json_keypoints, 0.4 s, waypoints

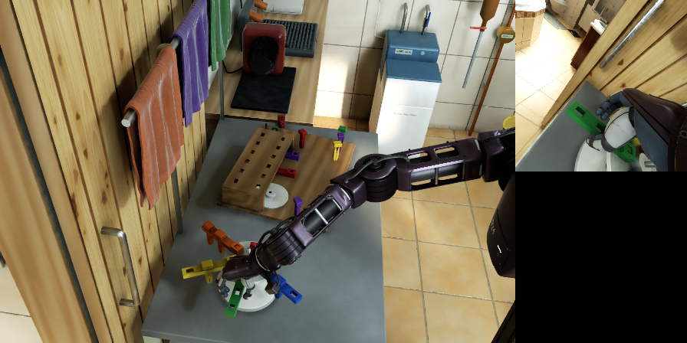R 654 71 119, 3 0 -100, 100 -9 3, 33, tips 13 16 104, 20 62 105, 5 62 105, -9 34 55, -18 34 49. Base. Camera 522 777 1093, 9 -76 -65, -99 -14 2
{"arm": {"points": [650.1, 70.9, 239.1, 627.5, 73.7, 118.3, 680.2, 69.2, 120.0], "thumb": [12.8, 16.4, 104.5], "index": [19.8, 61.9, 105.0], "middle": [5.3, 62.0, 105.5], "ring": [-8.6, 34.0, 55.3], "little": [-18.4, 33.6, 48.8]}, "base": [0.0, 0.0, 0.000]}

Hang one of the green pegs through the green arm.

{"arm": {"points": [647.5, 64.3, 273.1, 622.2, 67.3, 152.2, 680.3, 62.3, 154.1], "thumb": [12.7, 13.4, 104.5], "index": [19.8, 64.9, 105.0], "middle": [5.4, 65.0, 105.5], "ring": [-8.6, 34.0, 55.5], "little": [-17.9, 32.5, 50.4]}, "base": [0.0, -0.1, 0.000]}
